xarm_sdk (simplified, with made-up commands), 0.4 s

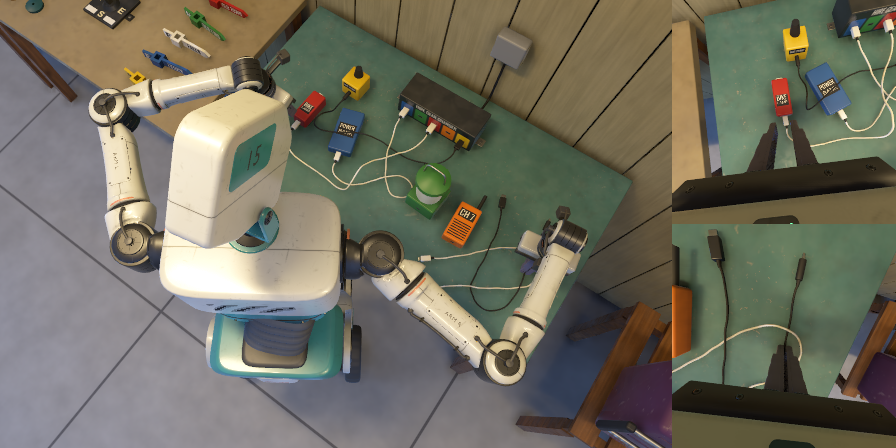R 113 -633 793, 0 1 -100, -43 -90 -1, 3. L 498 -3 909, 27 -20 -94, -59 -81 0, 25. Base. Camera -240 -192 2095, 33 4 -94, 4 -100 -3
right.set_servo_cartesian([113.4, -632.6, 792.9, -179.6, 0.1, -25.3])
right.set_gripper_position(18)
left.set_servo_cartesian([498.2, -3.4, 909.3, -180.0, -19.9, -36.2])
left.set_gripper_position(165)
base.move(0.0, 0.0, 0.0)

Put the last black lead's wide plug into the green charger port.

right.set_servo_cartesian([84.9, -616.0, 825.2, -181.7, 2.6, -25.4])
right.set_gripper_position(0)
left.set_servo_cartesian([498.1, -3.3, 909.4, -180.0, -19.9, -36.2])
